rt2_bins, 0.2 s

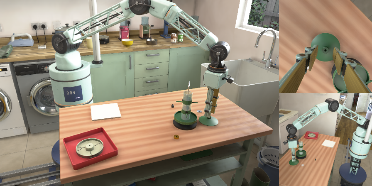R 755 710 72, 0 0 -100, 53 -85 0, 48. Camera 1646 1 703, -85 28 -44, 31 95 0

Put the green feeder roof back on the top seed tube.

0 128 128 121 128 128 128 185
